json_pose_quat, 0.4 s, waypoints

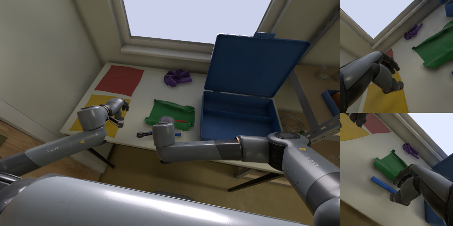R 428 93 842, -1 0 -100, 100 6 -1, 27, tips 17 25 123, 26 69 125, 6 69 124, -15 69 121. L 466 301 891, 17 1 -99, -99 0 -17, 34, tips 17 -22 123, 26 -72 125, 6 -72 125, -15 -72 121. Base. Head 10 56. Camera 120 12 1475, 55 10 -83, 17 -99 0
{"right": {"position": [0.428, 0.093, 0.842], "rotation": [0.006, -0.687, -0.727, 0.003], "gripper": 0.027, "thumb": [0.017, 0.025, 0.123], "index": [0.026, 0.069, 0.125], "middle": [0.006, 0.069, 0.124], "ring": [-0.015, 0.069, 0.121]}, "left": {"position": [0.466, 0.301, 0.891], "rotation": [0.062, -0.705, 0.704, -0.058], "gripper": 0.034, "thumb": [0.017, -0.022, 0.123], "index": [0.026, -0.072, 0.125], "middle": [0.006, -0.072, 0.125], "ring": [-0.015, -0.072, 0.121]}, "base": [0.000, 0.000, 0.000], "head": [0.173, 0.978]}

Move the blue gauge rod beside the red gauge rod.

{"right": {"position": [0.431, 0.094, 0.817], "rotation": [0.005, -0.684, -0.730, 0.003], "gripper": 0.028, "thumb": [0.017, 0.025, 0.124]}, "left": {"thumb": [0.017, -0.021, 0.123], "middle": [0.006, -0.072, 0.124]}}
